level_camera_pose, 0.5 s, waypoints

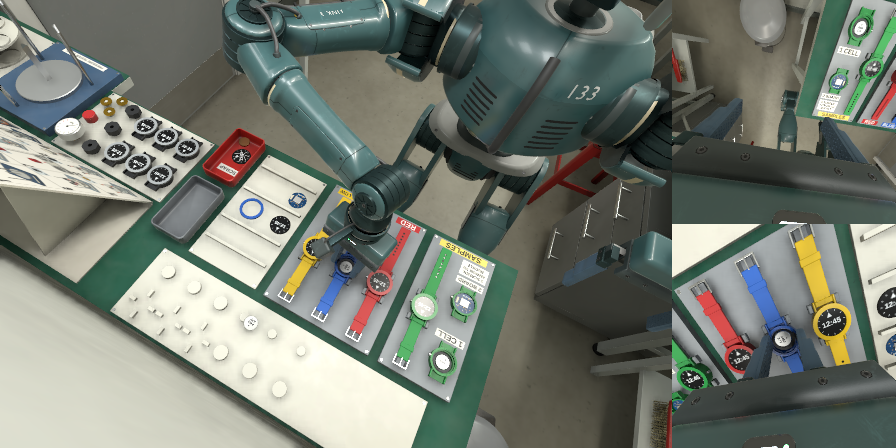R 71 596 233, -12 99 -11, -77 -2 64, 34. L 428 443 132, 0 100 0, -86 0 51, 110. Base. Camera 622, 8 88 46, 100 -9 0
R518649308488599489423498564034 L607611283500600500414500551110 B500500500

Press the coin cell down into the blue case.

R519649308499600501423499563000
